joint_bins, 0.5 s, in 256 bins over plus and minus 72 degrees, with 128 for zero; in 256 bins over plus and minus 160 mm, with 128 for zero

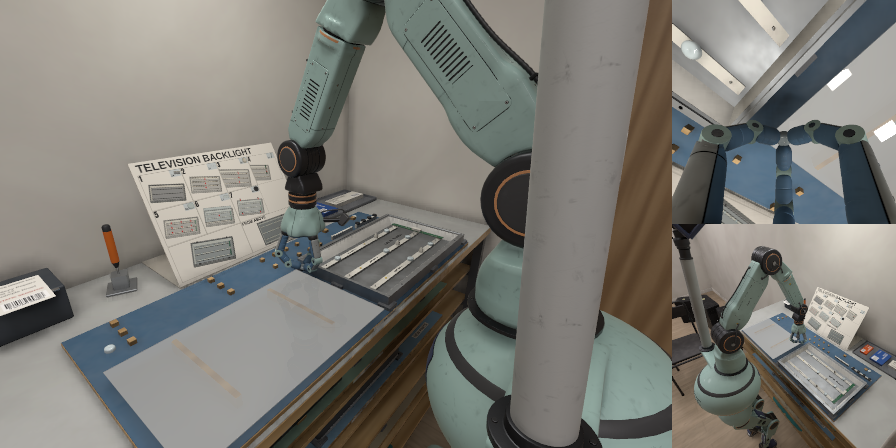R joints 1 28 119 2 26 -108, 406 -6 49, -1 1 -100, -25 97 2, 11, tips 0 -14 132, 11 6 132, -12 7 132. Torso joints 287. Base. Camera -83 498 440, 58 -73 -37, -78 -62 1

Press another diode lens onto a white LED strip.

154 123 142 135 119 95 0 128 128 128 128 128 128 128 128 128 128 128 128 128
